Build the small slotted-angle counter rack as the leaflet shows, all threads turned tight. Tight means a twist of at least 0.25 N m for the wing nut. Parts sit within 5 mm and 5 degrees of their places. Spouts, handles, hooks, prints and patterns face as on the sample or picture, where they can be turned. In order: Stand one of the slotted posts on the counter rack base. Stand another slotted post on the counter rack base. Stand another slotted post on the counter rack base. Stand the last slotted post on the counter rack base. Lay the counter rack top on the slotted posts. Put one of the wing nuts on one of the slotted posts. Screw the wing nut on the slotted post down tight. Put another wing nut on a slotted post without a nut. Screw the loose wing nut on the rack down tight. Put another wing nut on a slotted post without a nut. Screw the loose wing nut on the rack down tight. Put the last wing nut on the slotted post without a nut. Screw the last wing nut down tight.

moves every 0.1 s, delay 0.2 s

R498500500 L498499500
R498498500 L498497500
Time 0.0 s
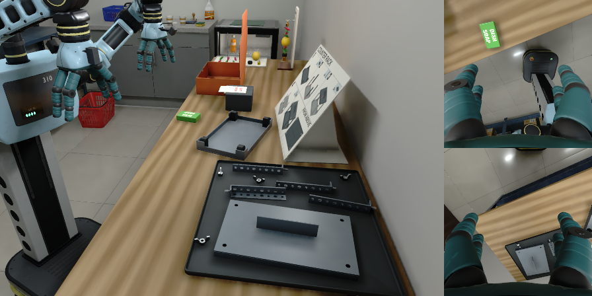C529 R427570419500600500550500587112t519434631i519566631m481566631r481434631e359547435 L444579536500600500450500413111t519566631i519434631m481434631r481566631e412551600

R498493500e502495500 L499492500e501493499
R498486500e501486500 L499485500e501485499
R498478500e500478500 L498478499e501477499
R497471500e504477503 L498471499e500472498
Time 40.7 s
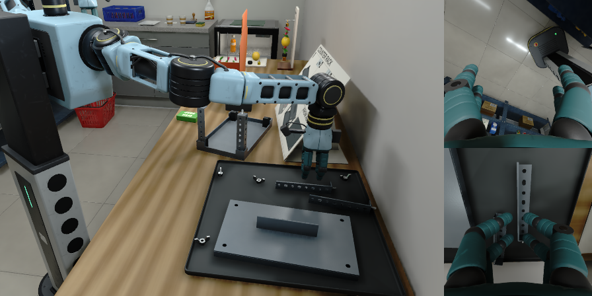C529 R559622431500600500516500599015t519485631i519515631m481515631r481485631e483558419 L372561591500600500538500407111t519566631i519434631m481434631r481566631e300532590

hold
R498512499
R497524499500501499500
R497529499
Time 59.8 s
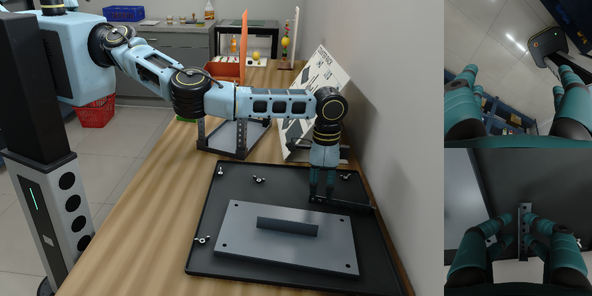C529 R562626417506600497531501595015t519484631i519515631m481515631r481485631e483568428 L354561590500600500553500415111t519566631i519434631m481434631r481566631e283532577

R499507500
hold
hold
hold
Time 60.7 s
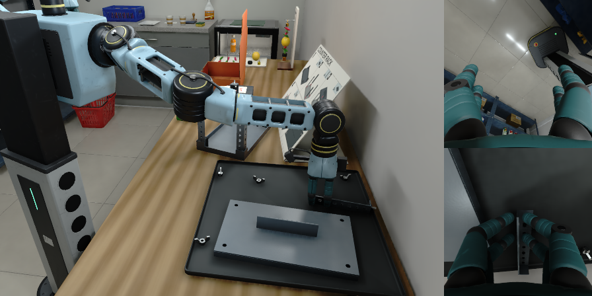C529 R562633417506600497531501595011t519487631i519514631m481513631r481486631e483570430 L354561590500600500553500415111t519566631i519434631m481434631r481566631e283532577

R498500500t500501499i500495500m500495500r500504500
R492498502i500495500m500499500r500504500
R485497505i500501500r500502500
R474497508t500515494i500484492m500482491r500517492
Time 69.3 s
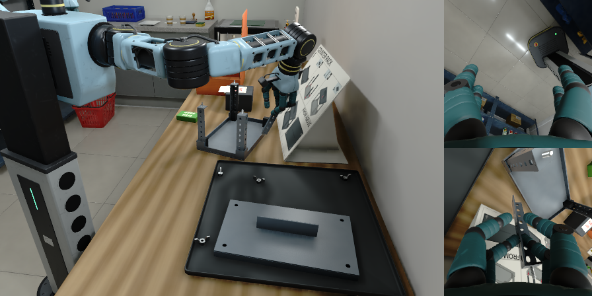C529 R540597484488593535445464576015t519484631i519516631m481509629r481496627e481550425 L354561590500600500553500415111t519566631i519434631m481434631r481566631e283532577

R504504577510473476500
R504504575509474476500
R503503567508477478500
R502502554507482482500
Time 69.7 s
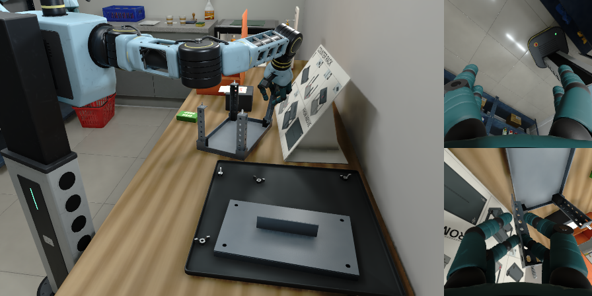C529 R542599511498590544417474549015t519484631i519516631m481509629r481496627e488552432 L354561590500600500553500415111t519566631i519434631m481434631r481566631e283532577

R501501535505488488500
hold
hold
R499498500
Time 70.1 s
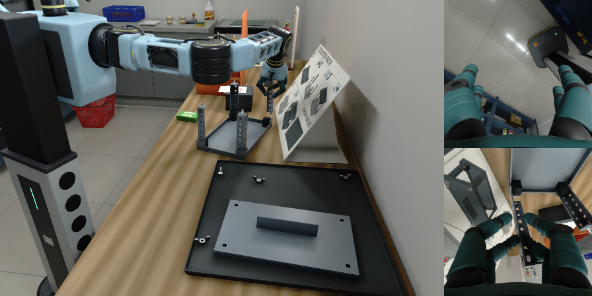C529 R543600527505587550406487531015t519484631i519516631m481509629r481496627e493553439 L354561590500600500553500415111t519566631i519434631m481434631r481566631e283532577

hold
hold
R501504500498500504500
R502509500497500507500
R502512500497500507500
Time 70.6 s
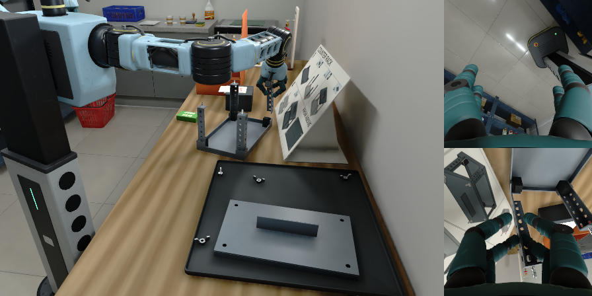C529 R543600529506586551405489529015t519484631i519516631m481509629r481496627e494553440 L354561590500600500553500415111t519566631i519434631m481434631r481566631e283532577

R501512499
R496508496
R491504493
R492504494
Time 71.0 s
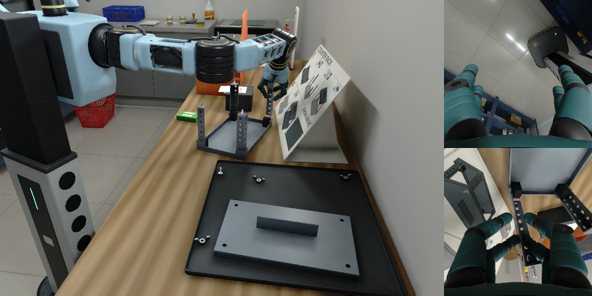C529 R544603529500588548406484529015t519484631i519516631m481509629r481496627e496553443 L354561590500600500553500415111t519566631i519434631m481434631r481566631e283532577

R497508496
R501513500
R502517502
R502518502
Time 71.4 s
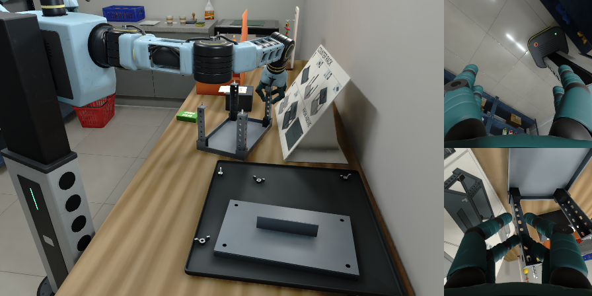C529 R542606527500588548406483530015t519484631i519516631m481509629r481496627e494553441 L354561590500600500553500415111t519566631i519434631m481434631r481566631e283532577

R501517500
R500511499
hold
hold
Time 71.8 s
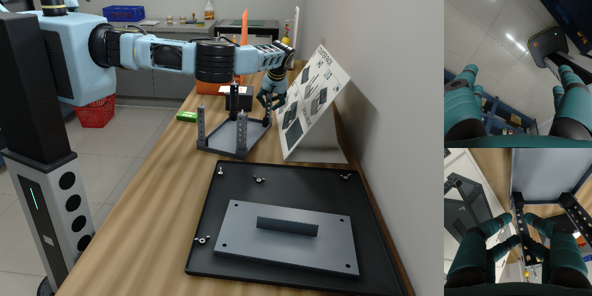C529 R544612528499588548406483529015t519484631i519516631m481509629r481496627e495554443 L354561590500600500553500415111t519566631i519434631m481434631r481566631e283532577

hold
hold
Rm500488495r500510495
Rm500496498r500503498
Rt500499500i500501500m500501500r500499500
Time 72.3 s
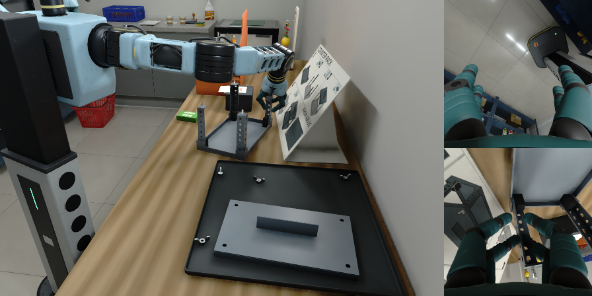C529 R544614528499588548406483529015t519484631i519516631m481510630r481495627e495554443 L353561590500600500553500415111t519566631i519434631m481434631r481566631e283532577

Rt500496500i500504500m500503500r500497500
Rt500497500i500502500r500497500
R499500500
hold
R496499497
R493498492
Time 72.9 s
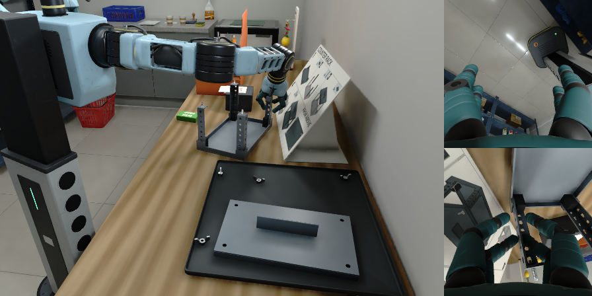C529 R544614528499588548406483530021t519481632i519518631m481513630r481493627e495554443 L354561590500600500553500415111t519566631i519434631m481434631r481566631e283532577

R490494485m500502500r500497501
R489490481m500504501r500494503
R491491484m500504501r500492503
Rt500501500m500504501r500493503
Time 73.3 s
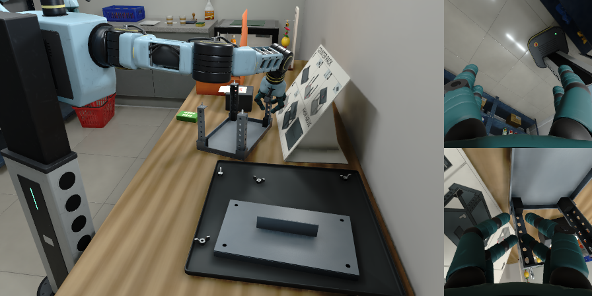C529 R542614526500588548406483530021t519481632i519518631m481513630r481492627e494553441 L354561590500600500553500415111t519566631i519434631m481434631r481566631e283532577

Rr500495502
Rr500497501
Rr500498501
hold
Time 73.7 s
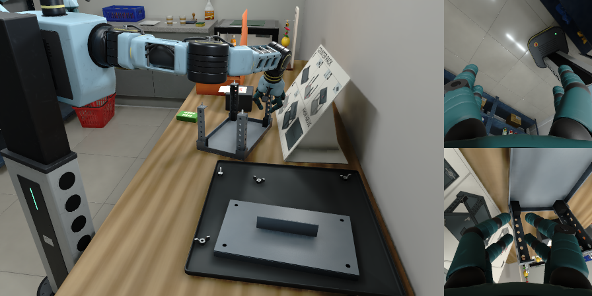C529 R540611522500588548406483530020t519482631i519518631m481517631r481484630e492552437 L354561590500600500553500415111t519566631i519434631m481434631r481566631e283532577

hold
Rr500499500
R499498499
hold
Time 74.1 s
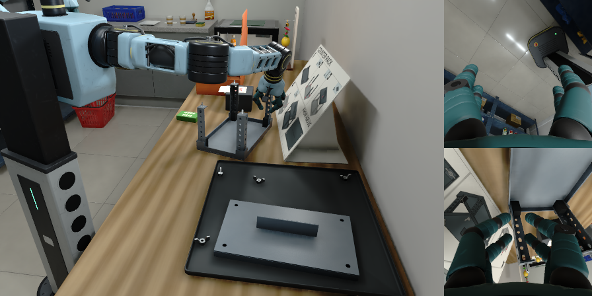C529 R540611522499588548406483529020t519482631i519518631m481518631r481483631e492552437 L354561590500600500553500415111t519566631i519434631m481434631r481566631e283532577

hold
hold
R499484499e500502498
R499467497500501501500e498501497
R499451488499504502500e495501493
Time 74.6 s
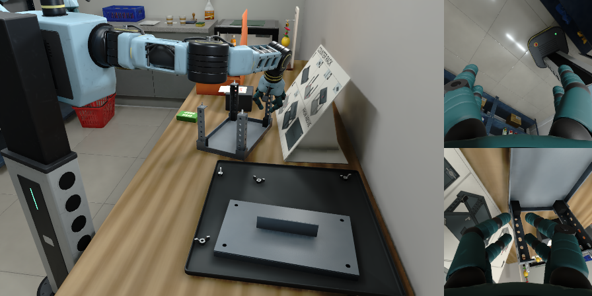C529 R540611522499588548406483529020t519482631i519518631m481518631r481482631e492552437 L354561590500600500553500415111t519566631i519434631m481434631r481566631e283532577

R498447476497508504500
R497460455494513507500
R496478438493518509500
R496495425492521510500e471498469
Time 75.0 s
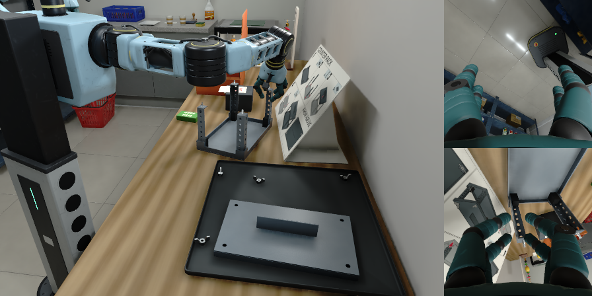C529 R540598519500588547408482533020t519482631i519518631m481518631r481482631e490552435 L354561590500600500553500415111t519566631i519434631m481434631r481566631e283532577

R495503421491522510500e470498471
R495508420491522510500
R495509420491522509500
R495511420491523509500
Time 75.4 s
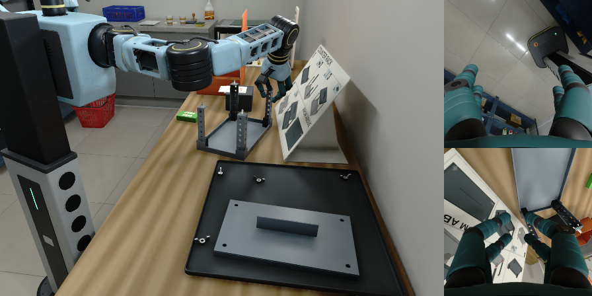C529 R539593499500591541418477552020t519482631i519518631m481518631r481482631e481552425 L354561590500600500553500415111t519566631i519434631m481434631r481566631e283532577

R495510420491523508500e471494482
R495511420491523507500e473494485
R495511420490523507500e476494488
R496511419490524506500e478494490
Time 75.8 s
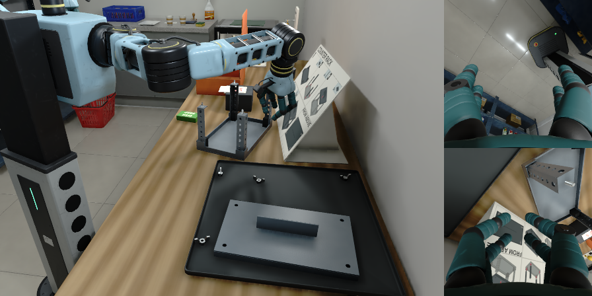C529 R538597469500595531440475576020t519482631i519518631m481518631r481482631e470549417 L354561590500600500553500415111t519566631i519434631m481434631r481566631e283532577

R496510419490524506500e483494493
R495511419491524505500e485494494
R495510420491524504500e489493496
R495511420490524503500e492496497
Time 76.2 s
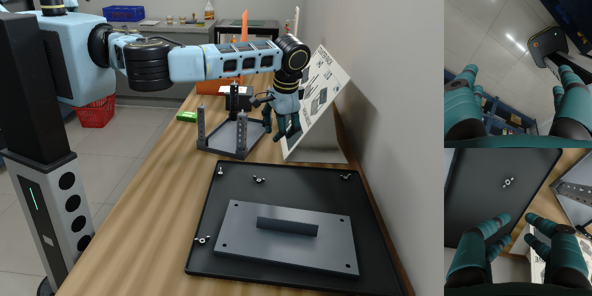C529 R537600445500597522461479590020t519482631i519518631m481518631r481482631e463548413 L354561590500600500553500415111t519566631i519434631m481434631r481566631e283532577

R496511420490524503500
R496511420490524502500
R496510421490524502500
R496508430491521501500
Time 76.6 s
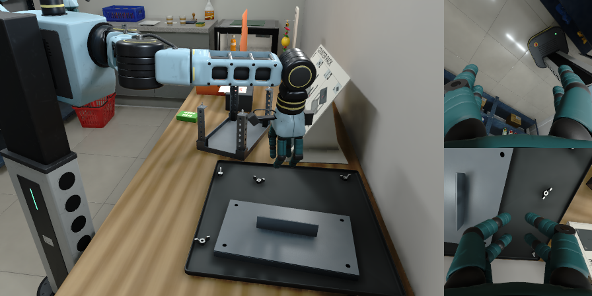C529 R536604415499599512492488599020t519482631i519518631m481518631r481482631e460547412 L353561590500600500553500415111t519566631i519434631m481434631r481566631e283532577

R496507443492517500500
R497504463494511500500
hold
hold
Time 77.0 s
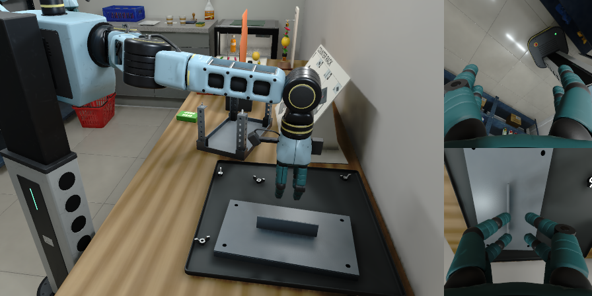C529 R535608391499600503517497598020t519482631i519518631m481518631r481482631e463547414 L354561590500600500553500415111t519566631i519434631m481434631r481566631e283532577

hold
hold
hold
hold
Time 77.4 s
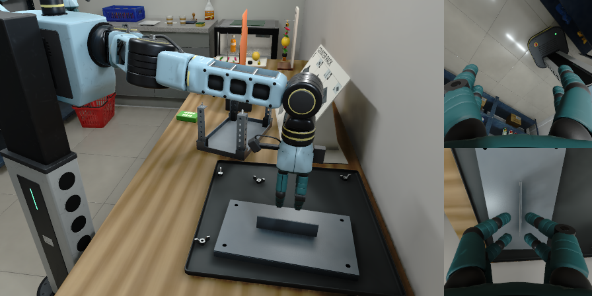C529 R535608386499600500522500598020t519482631i519518631m481518631r481482631e464547414 L354561590500600500553500415111t519566631i519434631m481434631r481566631e283532577

hold
R500500501
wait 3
R500513502
R500526503501500499500e499515499
R501536504
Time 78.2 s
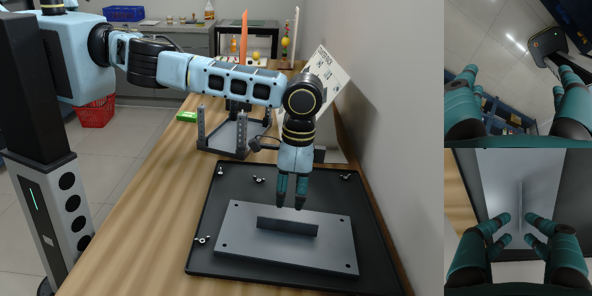C529 R535609386499600500522500598020t519482631i519518631m481518631r481482631e465547414 L354561590500600500553500415111t519566631i519434631m481434631r481566631e283532577

R502538503
R501534502
R500527502
R499520501
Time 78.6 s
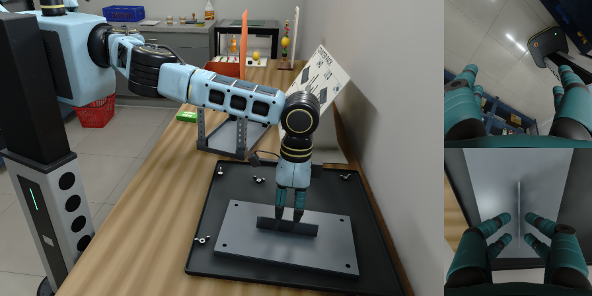C529 R536619387500600501522499598020t519482631i519518631m481518631r481482631e465552414 L354561590500600500553500415111t519566631i519434631m481434631r481566631e283532577

R499514501
R499508500
hold
hold
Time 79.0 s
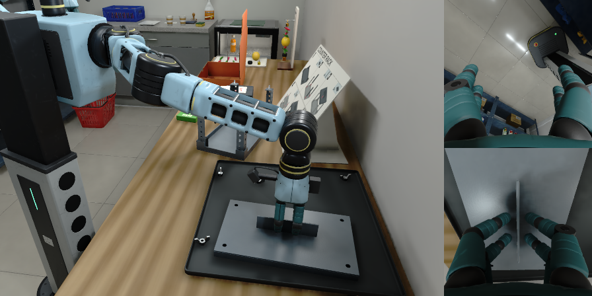C529 R536627387500600501522499598020t519482631i519518631m481518631r481482631e466556415 L354561590500600500553500415111t519566631i519434631m481434631r481566631e283532577

hold
Rt500506499i500495500m500496500r500505500
R499500501
Rt500506500i500495500m500496500
Rt500505500i500495500m500496500r500505500
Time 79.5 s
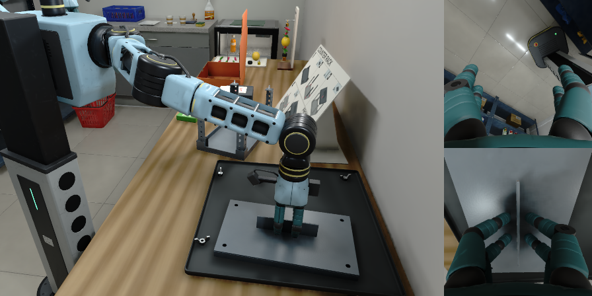C529 R536628387500600501522499598019t519482631i519518631m481518631r481482631e467556415 L354561590500600500553500415111t519566631i519434631m481434631r481566631e283532577

Rt500504500i500495500m500496500r500505500
Rt500505500i500495500m500496500r500505500
Rt500505500i500495500m500496500r500505500
R500499500t500499500i500495500m500496500r500505500
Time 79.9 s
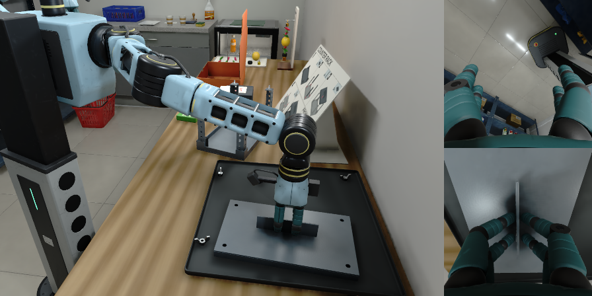C529 R536629388500600501522499598006t519490631i519512631m481513631r481488631e466556415 L354561590500600500553500415111t519566631i519434631m481434631r481566631e283532577

Ri500500499m500496500r500505500
Rt500507497i500491496m500493497r500508496
R499497500t500520490i500474484m500476485r500525484
R499493502500499500500t500529482i500461470m500463471r500538469
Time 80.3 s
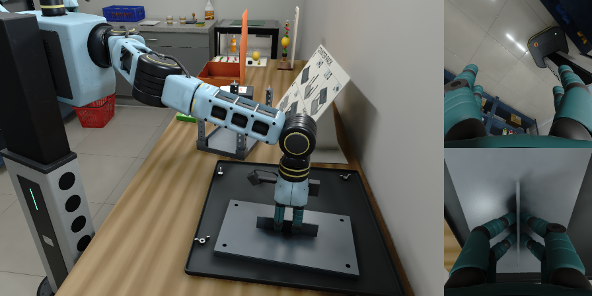C529 R536628387500600501522499598002t519491631i519509632m481509631r481492632e467556415 L353561590500600500553500415111t519566631i519434631m481434631r481566631e283532577

R497485513500496500500t500529480i500458464m500460466r500540465
R494476527500491499500r500539466
R490467543500486499500e474481489
R488458555500483500500e474478491
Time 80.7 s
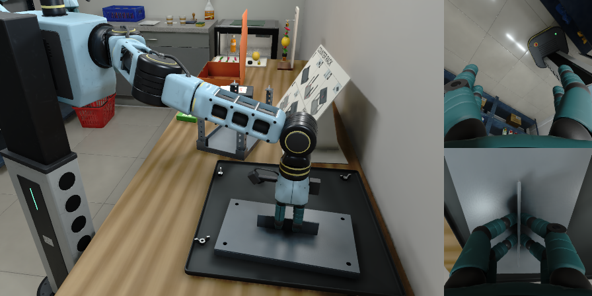C529 R536627388500600501521499598000t519494630i519507631m481507630r481494630e466555414 L354561589500600500553500415111t519566631i519434631m481434631r481566631e283532577

R488453561500481500500e478477494
R488452564500480500500e482480496
R488453564500479500500e486482498
R487454564500479500500
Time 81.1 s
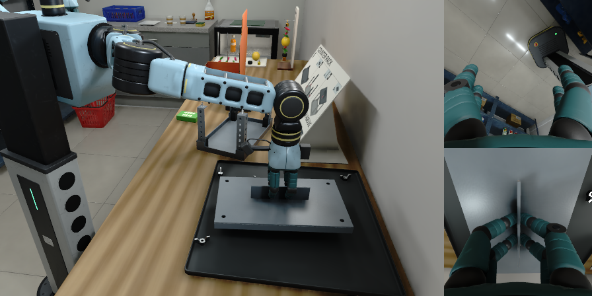C529 R533615405501600500503500600000t519495630i519507631m481507630r481494630e457548411 L353561590500600500553500415111t519566631i519434631m481434631r481566631e283532577

R487454564500479501500
R486454564501479501500
R487454565501479501500
R487454565501479501500e514493506
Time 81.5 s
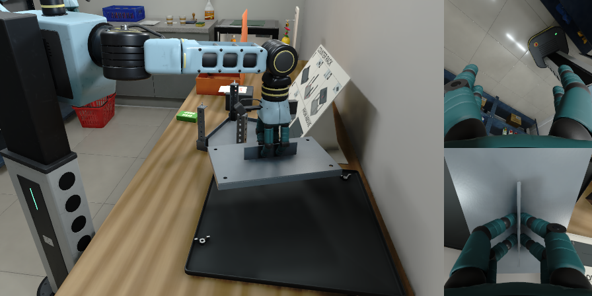C529 R529600426501600499479501598000t519495630i519507631m481507630r481494630e454541411 L354561590500600500553500415111t519566631i519434631m481434631r481566631e283532577

R487456566500479500500
R486459567500479500500
R486471569500479500500
R486485568501480501500
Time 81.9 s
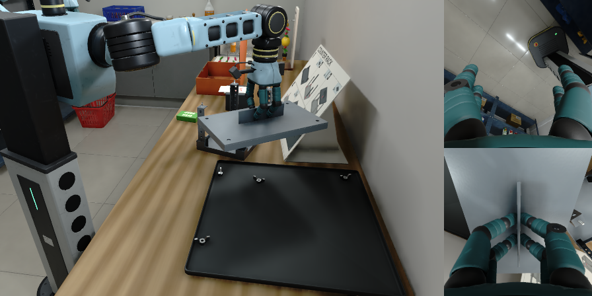C529 R525585448501600499456501590000t519495630i519507631m481507630r481494630e457538413 L354561590500600500553500415111t519566631i519434631m481434631r481566631e283532577

R489507553501482501500e526504512
R493522534501485501500e516508506
R496522515
R497512505501495500500
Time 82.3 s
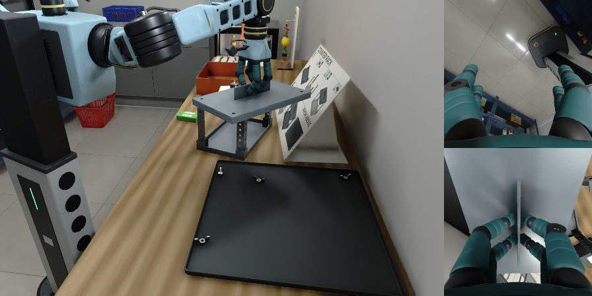C529 R521578468501600499438501578000t519495630i519507631m481507630r481494630e467536418 L354561590500600500553500415111t519566631i519434631m481434631r481566631e283532577

hold
R498499500
Ri500458463r500538468
hold
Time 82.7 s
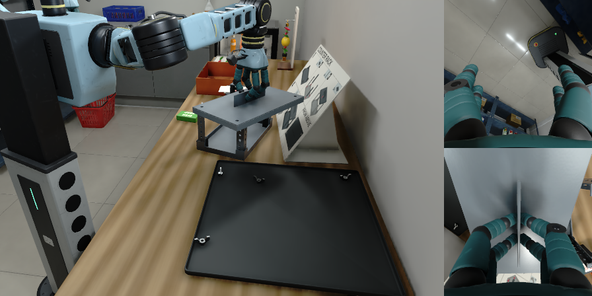C529 R520585474500600499430500571000t519495630i519507631m481507630r481494630e469538418 L354561590500600500553500415111t519566631i519434631m481434631r481566631e283532577

R498497506500499500500
R496497518500495500500
R493496535500491500500
R491495550501487501500
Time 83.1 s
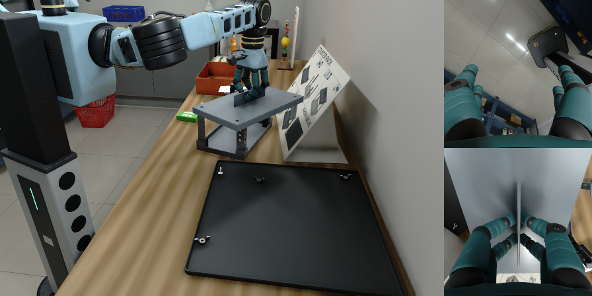C529 R520585475500600499430500571000t519495630i519507631m481507630r481494630e469538418 L354561590500600500553500415111t519566631i519434631m481434631r481566631e283532577

R489495560501485501500
R488495564501484501500
R488498563501483501500
R489504561502483501500
